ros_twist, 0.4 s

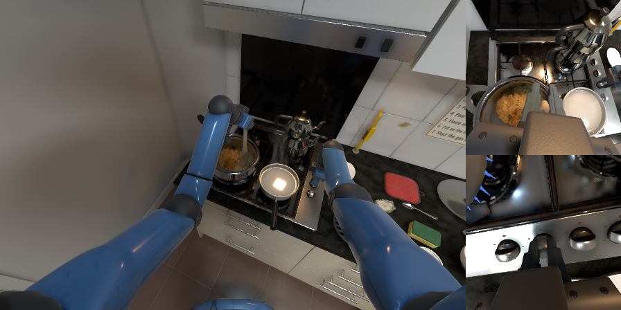R 637 -384 87, -1 1 -100, 91 -41 -1, 16. L 727 -61 365, 52 -44 -74, -64 -77 1, 14. Base. Head 0 50. Camera 107 1 911, 64 0 -77, 0 -100 0

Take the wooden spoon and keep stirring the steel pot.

right_twist: {linear: {x: 0.000, y: 0.000, z: 0.000}, angular: {x: 0.00, y: 0.00, z: 0.00}}
right_gripper: {position: 0.000}
left_twist: {linear: {x: 0.000, y: 0.000, z: 0.000}, angular: {x: 0.00, y: 0.00, z: 0.00}}
left_gripper: {position: 0.000}
cmd_vel: {linear: {x: 0.000, y: 0.000}, angular: {z: 0.000}}
head: {pan: 0.00, tilt: 0.00}
